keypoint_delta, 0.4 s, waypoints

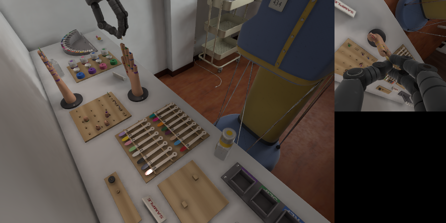R -200 286 662, 32 92 -23, 93 -35 -10, 0, tips 0 -6 175, 15 7 177, -15 5 177. Base. Camera 1365, -4 75 66, 100 5 0

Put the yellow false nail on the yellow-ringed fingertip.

R499514501501501500501501500t500508497i500491496m500494498 B500500500
